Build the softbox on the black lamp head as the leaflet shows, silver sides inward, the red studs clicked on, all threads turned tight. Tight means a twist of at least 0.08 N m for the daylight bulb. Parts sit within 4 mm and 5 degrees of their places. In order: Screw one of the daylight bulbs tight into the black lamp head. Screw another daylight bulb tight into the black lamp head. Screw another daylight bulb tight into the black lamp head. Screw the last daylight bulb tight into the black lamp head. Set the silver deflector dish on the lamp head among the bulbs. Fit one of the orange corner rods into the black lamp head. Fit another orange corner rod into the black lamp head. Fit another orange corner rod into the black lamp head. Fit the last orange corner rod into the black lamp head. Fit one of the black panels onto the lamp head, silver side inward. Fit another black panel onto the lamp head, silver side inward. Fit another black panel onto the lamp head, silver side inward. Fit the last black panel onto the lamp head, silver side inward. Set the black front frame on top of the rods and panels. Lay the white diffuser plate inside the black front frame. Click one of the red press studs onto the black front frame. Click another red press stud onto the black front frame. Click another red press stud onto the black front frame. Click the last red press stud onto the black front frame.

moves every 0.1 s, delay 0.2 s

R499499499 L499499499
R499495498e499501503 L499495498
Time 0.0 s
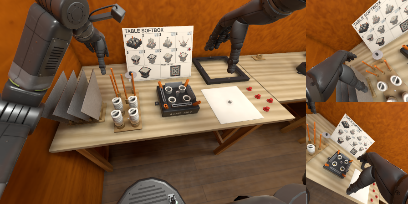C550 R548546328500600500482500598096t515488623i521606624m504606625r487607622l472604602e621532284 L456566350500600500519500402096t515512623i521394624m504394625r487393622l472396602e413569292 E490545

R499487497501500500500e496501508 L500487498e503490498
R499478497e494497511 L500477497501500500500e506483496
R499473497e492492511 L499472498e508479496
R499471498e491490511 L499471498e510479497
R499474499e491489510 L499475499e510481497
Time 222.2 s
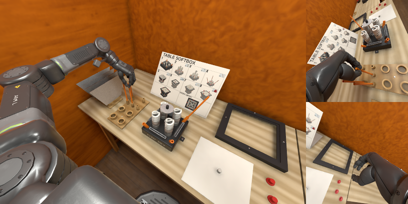C545 R611566286500600500571500570020t515529624i524564625m506564625r490540566l479540559e633546206 L464604385500600500400500510000t515462624i524448626m507446625r490460564l479461558e404557324 E530543

hold
L500497499
L500492499r500499499l500500499
L501485499
L501476499e501491501
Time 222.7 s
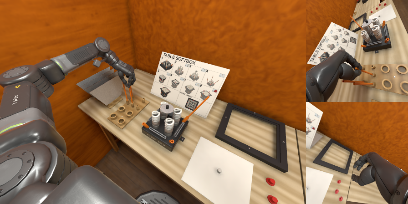C545 R611566286500600500571500570020t515529624i524564625m506564625r490540566l479540559e633546206 L464604385500600500400500510000t515461624i524450626m506447625r490460562l479460556e404557324 E530543

L501468498
L503459494500502501500
L508451486500505502500
L516449475501509504500
L524453461501513505500
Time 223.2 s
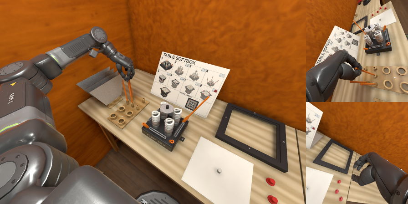C545 R611566286500600500571500570020t515529624i524564625m506564625r490540566l479540559e633546206 L465589384500600500401500511000t515461624i524450626m506447625r490459561l479460555e405552324 E530543

L531462450501516506500e505485501
Re500497497 L534472444501517506500
L536479441502517506500
L537483440502516505500
L536487440501514505500
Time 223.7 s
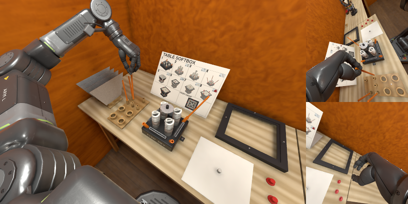C545 R611566286500600500572500570020t515529624i524564625m506564625r490540566l479540559e633545206 L480569360490599505408489537000t515461624i524450626m506447625r490459561l479460555e408545326 E530543

L537490439501513504500
L537494440501511503500
L538498439501510502500e526486511
L538502439502511503500e531484512
L538506440503513504500e540484514
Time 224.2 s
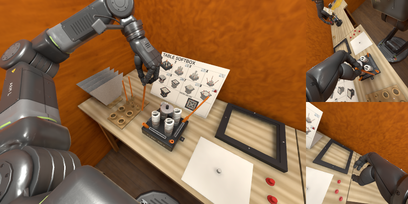C545 R611566286500600500571500570020t515529624i524564625m506564625r490540566l479540559e632545206 L496565333485598510418482554000t515461624i524450626m506447625r490459561l479460555e417540331 E530543

L538510441503517504500e551484514
L538512441504521504500e560483512
L537515442506525505500e569482508
L535518445508528506500e576484503
L529519454509530505500e574488496
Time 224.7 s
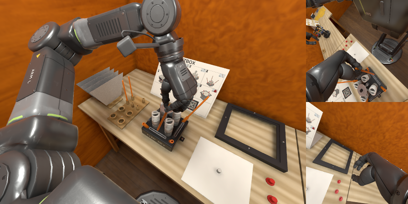C545 R611566286500600500571500570020t515529624i524564625m506564625r490540566l479540559e632545206 L517570301482595524442470576000t515461624i524450626m506447625r490459561l479460555e444531337 E530543

L519518468510531504500e558494494
L509517483509527502500e539499494
L501514496505517501500
L498510503502508500500
hold
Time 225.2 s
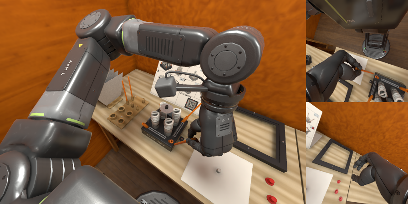C545 R611566287500600500571500570020t515529624i524564625m506564625r490540566l479540559e632546207 L526579288491589545483454587000t515461624i524451625m506448625r490459561l479460555e469528336 E530543

hold
hold
L499499499
hold
hold
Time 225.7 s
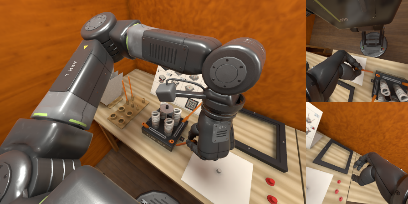C545 R611566286500600500571500570020t515529624i524564625m506564625r490540566l479540559e632546206 L527580289492589545485454588000t515461624i524451625m506448625r490459561l479460555e469529336 E530543

hold
hold
hold
L498500500
hold
hold
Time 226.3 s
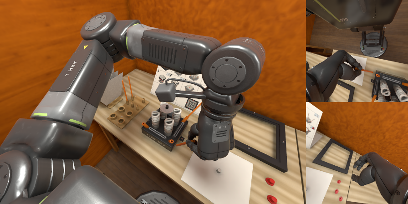C545 R611566286500600500571500570020t515529624i524564625m506564625r490540566l479540559e632546206 L526581289492589545485454588000t515461624i524451625m506448625r490459561l479460555e469529336 E530543

hold
L495501506
L492504511
L491507515
L491508515
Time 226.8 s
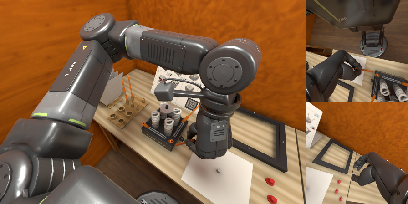C545 R611566286500600500571500570020t515529624i524564625m506564625r490540566l479540559e632546206 L525582292492589545485454588000t515461624i524451625m506448625r490459561l479460555e467531337 E530543

L494511513
L496512509
L498511506
L498509505
L498508504
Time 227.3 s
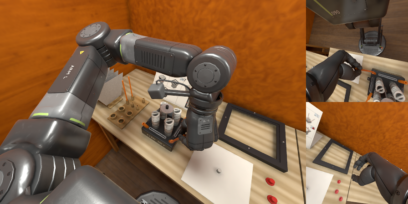C545 R611566286500600500571500570020t515529624i524564625m506564625r490540566l479540559e632546206 L523587297492589545485454588000t515461624i524451625m506448625r490459561l479460555e462535339 E530543

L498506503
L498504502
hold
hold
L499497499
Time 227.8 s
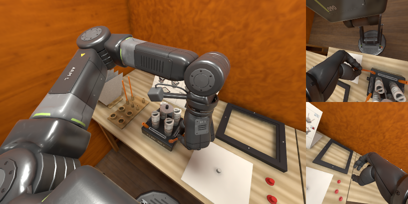C545 R611566286500600500571500570020t515529624i524564625m506564625r490540566l479540559e632546206 L523589298492589545485454588000t515460624i524452625m506449624r490459561l479460555e461537339 E530543

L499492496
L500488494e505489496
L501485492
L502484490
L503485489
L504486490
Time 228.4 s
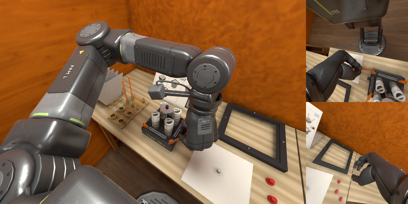C545 R611566286500600500571500570020t515529624i524564625m506564625r490540566l479540559e632546206 L523585295492589545485454588000t515460624i524452625m506448625r490459561l479460555e464533338 E530543

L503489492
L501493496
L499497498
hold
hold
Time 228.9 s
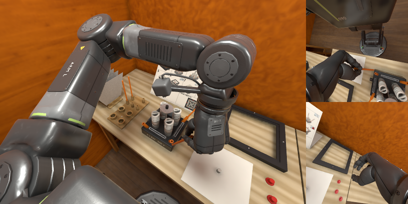C545 R611566286500600500571500570020t515529624i524564625m506564625r490540566l479540559e632546206 L525580292492589545485454588000t515460624i524452625m506448625r490459561l479460555e466530337 E530543

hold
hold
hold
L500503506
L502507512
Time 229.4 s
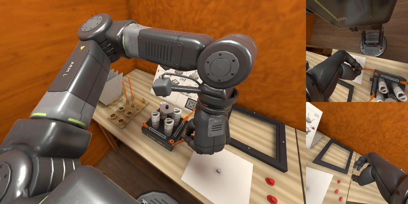C545 R611566286500600500571500570020t515529624i524564625m506564625r490540566l479540559e632546206 L525580292492589545485454588000t515460624i524452625m506448625r490459561l479460555e467530337 E530543

L502511516
L502512515
L500513512
L499513509
L497512507
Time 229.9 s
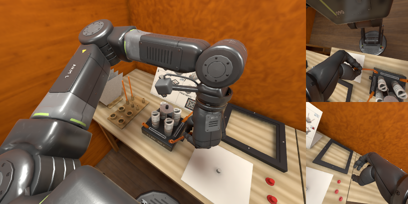C545 R611566286500600500571500570020t515529624i524564625m506564625r490540566l479540559e632546206 L527585298492589545485454588000t515460624i524452625m506448625r490459561l479460555e465535338 E530543

L497510505
L498508504
L498506503e498500500
L499503502
L498501501
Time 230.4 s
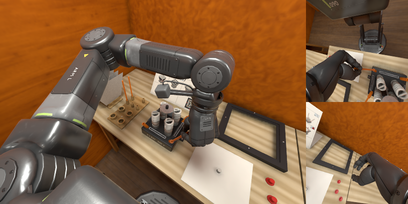C545 R611566286500600500571500570020t515529624i524564625m506564625r490540566l479540559e632546206 L526590301492589545485454588000t515460624i524452625m506448625r490459561l479460555e463538339 E530543

hold
hold
L499496499
L499491496
L500487493
L501485491
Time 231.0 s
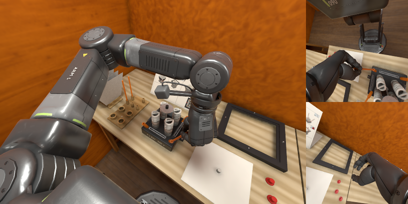C545 R611566286500600500571500570020t515529624i524564625m506564625r490540566l479540559e632545206 L526590301492589545485454588000t515459624i524452625m506448625r490459561l479460555e464536339 E530543

L503484490
L504485489
L503487490
L502489492
L501493495
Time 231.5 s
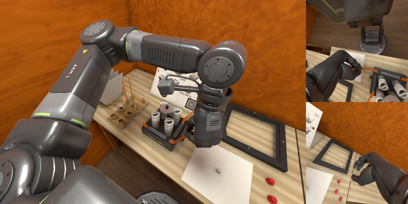C545 R611566286500600500571500570020t515529624i524564625m506564625r490540566l479540559e632545206 L528582296492589545485454588000t515459624i524452625m506448625r490459561l479460555e467532337 E530543

hold
hold
hold
hold
hold
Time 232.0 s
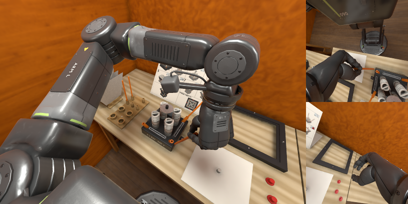C545 R611566286500600500571500570020t515529624i524564625m506564625r490540566l479540559e632545206 L529581295492589545485454588000t515459624i524452625m506448625r490459561l479460555e468531337 E530543

L498499500
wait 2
L497504506
L495509512
L494514515
L495515513
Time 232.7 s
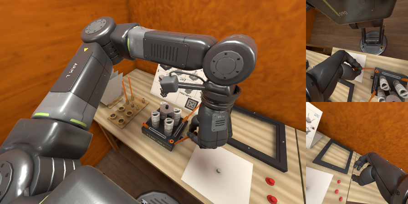C545 R611566286500600500572500570020t515529624i524564625m506564625r490540566l479540559e632545206 L528583297492589545485454588000t515459624i524452625m506448625r490459561l479460555e467533338 E530543

L496514509
L497512506
L498510505e497503501
L498508504
L498504503
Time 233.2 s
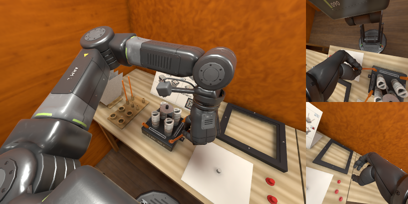C545 R611566286500600500571500570020t515529624i524564625m506564625r490540566l479540559e632545206 L527590301492589545485454588000t515459624i524452625m506448625r490459561l479460555e464537339 E530543

L498502501m500501500
hold
hold
L495504496503501499500
L492507491506502498500
L490510487507502497500
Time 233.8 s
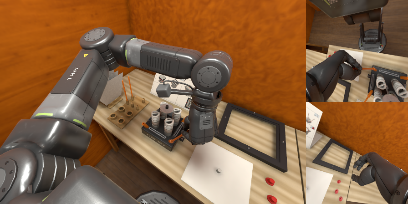C545 R611566286500600500571500570020t515529624i524564625m506564625r490540566l479540559e632546206 L527591302493588546485453587000t515459624i524453625m506449625r490459561l479460555e463537339 E530543

L490512488507502497500
L491515493505501498500
L493515498504501499500
L495513502t500498499
L497509503
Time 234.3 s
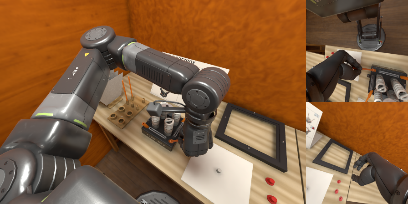C545 R611566286500600500571500570020t515529624i524564625m506564625r490540566l479540559e632546206 L523597298497584555486445583000t515459624i524452625m506449625r490459561l479460555e464538339 E530543

hold
hold
hold
L499501501t500497499i499502499m500501499
L499503502t500496499m500502499r500499499l500499499
L498503502r500499498l500499498
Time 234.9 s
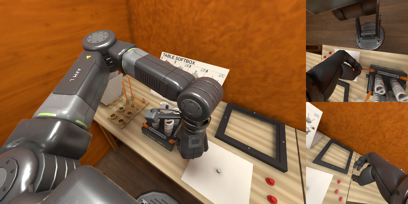C545 R611566286500600500571500570020t515529624i524564625m506564625r490540566l479540559e632545206 L523600299498583556486444582000t516458623i524452625m506449625r490459561l479460555e464539340 E530543

hold
Lr499500498
Ll500500499
L499501501
L499502501t501495499r500499499
L499504502t501495498i499502499l501500499
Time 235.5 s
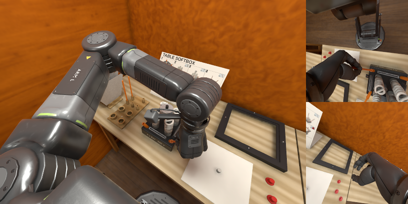C545 R611566286500600500571500570020t515529624i524564625m506564625r490540566l479540559e632546206 L523601299498583556486445582000t515458623i523453624m506450624r490459558l478459553e463540340 E530543

L498504503r500499499
L498503503l500499499
Lm500501500r500500499
hold
hold
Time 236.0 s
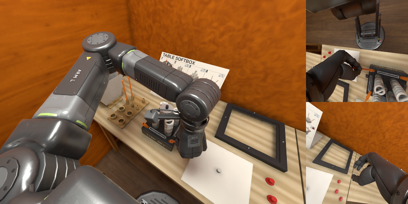C545 R611566286500600500571500570020t515529624i524564625m506564625r490540566l479540559e632546206 L523601300498583556486445582000t515457623i523453624m506451624r490458557l478458552e463540340 E530543

L499501501500499499500t501497499i500500501m500499500
L499501501500498498500t501504501i501493502m501493501r500501504l500500501
Lt500511501i501485502m501487501l500501504
Lt500514501i501482502m501485501r500502507l501502507
L499501500i501483501m500486502r500501505
Li501484500m500489501r500501505l501501503
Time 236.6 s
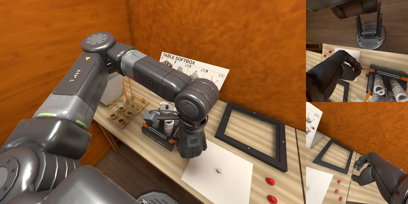C545 R611566286500600500571500570020t515529624i524564625m506564625r490540566l479540559e632546206 L523601300498583556484445582007t515466624i523446624m506442624r490459561l478460556e462541340 E530543

Lm500495501r500500502l500500501
Li499500500m500501500l500501501
hold
Li500504501
hold
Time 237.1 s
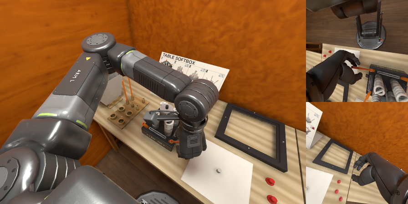C545 R611566286500600500571500570020t515529624i524564625m506564625r490540566l479540559e632546206 L523602300498583556484445582024t515472624i524432625m506433625r490460566l478461559e462541340 E530543

L499495497t500499500i500501500m500501500
L500486493t500494499i500503499m500503499r500500499l501499499
L500479490500498500500t500499500i500502500m500501500r500500501l501500500e505484496
L501476488499494500500t500496499i500503499m500502499r500500499l500500499e506482495
L500475492497483499500t500502501i500499500m500499501r500500501l500500501e498483496
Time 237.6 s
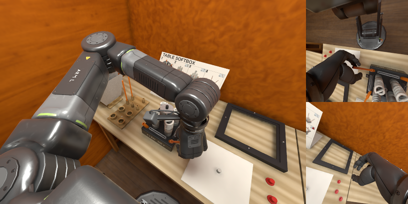C545 R611566286500600500571500570020t515529624i524564625m506564625r490540566l479540559e632545206 L523597297498583556483445582017t515469624i524437625m506437625r490460565l479461559e464538339 E530543

L497474498493469498500e487487497
L488473510491456497500e465488499
L477471526490449495500
L467474540491449493500
L460479549493453492500
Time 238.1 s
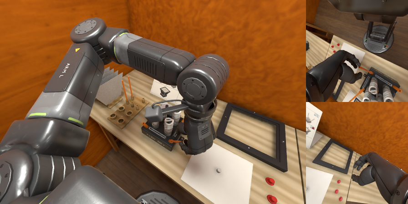C545 R611566287500600500571500570020t515529624i524564625m506564625r490540566l479540559e632545206 L518585299475589538439455565020t515470625i524436625m506436626r490460566l479461560e451531338 E530543

L458484554495460493500
L458489555497466494500e432517479
L458493557498470494500e441519476
L459496557499473495500e449517475
L459500558499475495500
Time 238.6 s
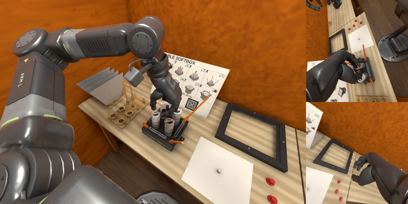C545 R611566286500600500571500570020t515529624i524564625m506564625r490540566l479540559e633546206 L499578324470595509406469513020t515471625i524436625m506436626r490460566l479461560e415539329 E530543

L459502559500475495500
L460505558501476495500
L461506558502476495500
L463508559502475495500
L464510559502475495500
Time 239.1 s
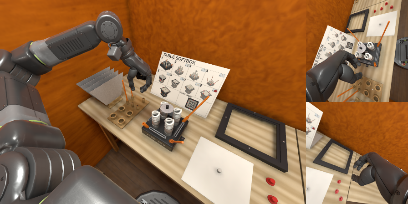C545 R611566286500600500571500570020t515529624i524564625m506564625r490540566l479540559e633545206 L480579350478597497406478476020t515471625i524436625m506436626r490460566l479461560e398548319 E530543

L465513558503473495500
L465515558504471495500
L468518553505467495500
L473521545506462494500e495504494
L480522532507461494500e495503493
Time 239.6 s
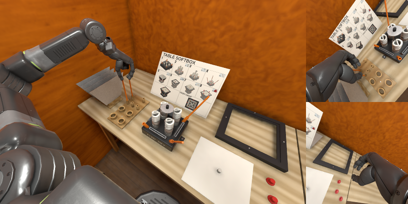C545 R611566286500600500571500570020t515529624i524564625m506564625r490540566l479540559e633545206 L461586381491599493430488430020t515471625i524436625m506436626r490460566l479461560e394552315 E530543

L489520518508464495500
L497520507506474497500
L502522502504488499500
L502523500
L502520500
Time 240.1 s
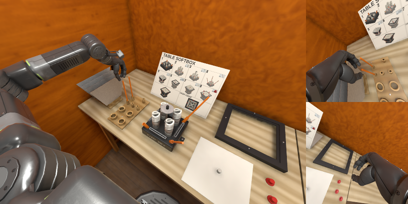C545 R611566286500600500571500570020t515529624i524564625m506564625r490540566l479540559e633546206 L455597391500600499472499404020t515471625i524436625m506436626r490460566l479461560e392554313 E530543

L501513499500500500500
L501506499
hold
hold
L501499499
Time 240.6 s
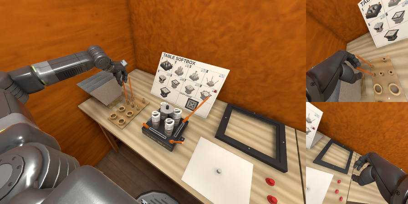C545 R611566286500600500571500570020t515529624i524564625m506564625r490540566l479540559e633546206 L455605391500600500473500404020t515471625i524436625m506436626r490460566l479461560e392555312 E530543

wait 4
L502498499
hold
hold
L501499499
hold
hold
Lt500494500i500504500m500506500
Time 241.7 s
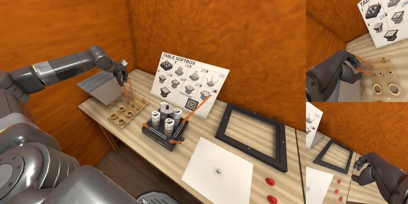C545 R611566286500600500571500570020t515529624i524564625m506564625r490540566l479540559e633546206 L456604391500600500473500404020t515471625i524436625m506436626r490460566l479461560e392555313 E530543

hold
Lt500494500i500504500m500506499
Lt500495500i500505500m500506499
Lt500495500m500506500
Lt500495500i500505500
Lt500495500i500505500m500505500
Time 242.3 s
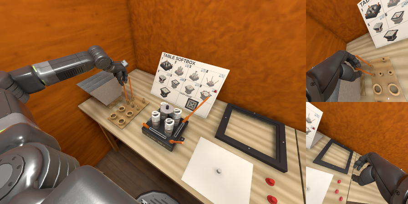C545 R611566286500600500571500570020t515529624i524564625m506564625r490540566l479540559e633546206 L456604391500600500473500404006t515463625i524442625m506444625r490460566l479461560e392555313 E530543

Lt500499500i500505500
Lt500495498i499501499m500502499r500500499l500500499
Lt500494498i499501499r500500497l500500498
Lt500492498i499502499m500502499l500500497
Lm500503499r500500497
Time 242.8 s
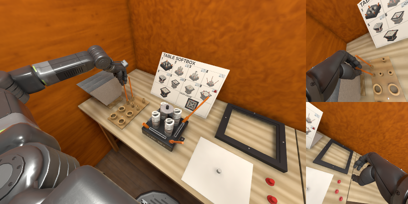C545 R611566286500600500571500570020t515529624i524564625m506564625r490540566l479540559e633546206 L456604391500600500473500404000t515460625i524444626m506448625r490460565l479461559e392555313 E530543

Lr500499498l501499498
hold
L500498499
L500496499
L501491499r500500499l500500499
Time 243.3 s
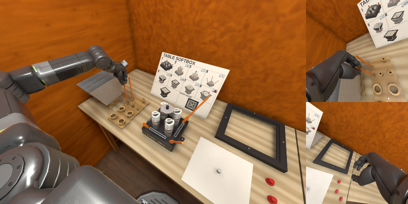C545 R611566286500600500571500570020t515529624i524564625m506564625r490540566l479540559e633546206 L456604391500600500473500404000t515458625i524444626m506449625r490459562l479460556e392555313 E530543

L501485500
L501478500
L500469500
L503459500498498501500
Re499500500 L508450503496496501500e514485514
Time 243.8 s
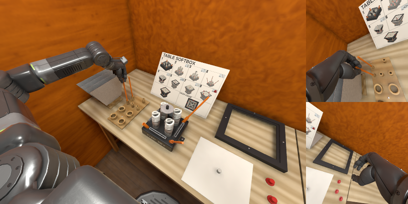C545 R611566286500600500571500570020t515529624i524564625m506564625r490540566l479540559e633546206 L456596391500600500473500404000t515458625i524444626m506449625r490459561l479460555e392554313 E530543

L518445508494494501500e526479524
L529445513492492502500e540472533
L541452517489490503500e555469538
L551459519487488503500e569465538
L558473518485486502500e579469534
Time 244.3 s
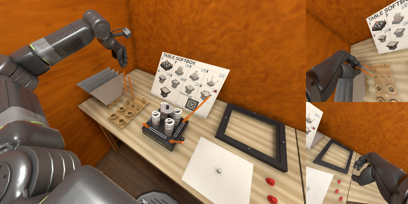C545 R611566286500600500571500570020t515529624i524564625m506564625r490540566l479540559e633546206 L464574395499600490482490402000t515458625i524444626m506449625r490459561l479460555e408543326 E530543

L563486515484485501500e585476527
L562503509484485500500e583487520
L559517502485486499500
L547529494488488499500
L531532488492492499500
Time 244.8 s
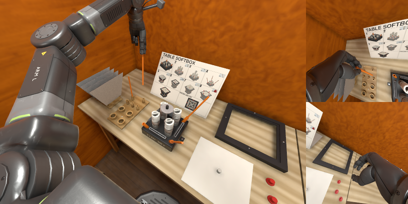C545 R611566286500600500571500570020t515529624i524564625m506564625r490540566l479540559e632546206 L492566401503593464506464407000t515458625i524444626m506449625r490459561l479460555e447533338 E530543

L515530487496496499500
L505523489499498499500
L501513493
L500505496500500500500
hold
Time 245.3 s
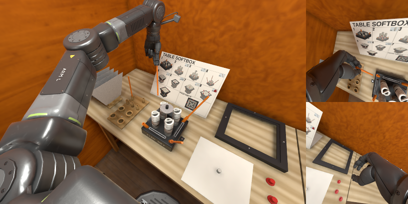C545 R611566286500600500571500570020t515529624i524564625m506564625r490540566l479540559e632546206 L505580396508589455515454412000t515458625i524444626m506449625r490459561l479460555e450539340 E530543

L500499499
hold
hold
hold
hold
